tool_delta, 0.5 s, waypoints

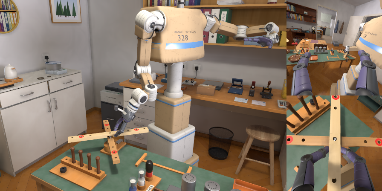R -138 558 1001, -53 84 -14, -26 0 96, 23, tips 0 -19 145, 0 21 146. L 678 110 1286, -73 7 -68, -67 -22 71, 126, tips 0 75 146, 0 -74 147. Base. Camera 666, 0 33 95, 100 -1 0

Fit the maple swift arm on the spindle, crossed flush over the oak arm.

R493501510500500500485t500527486i500460477 L500500500 B500500500
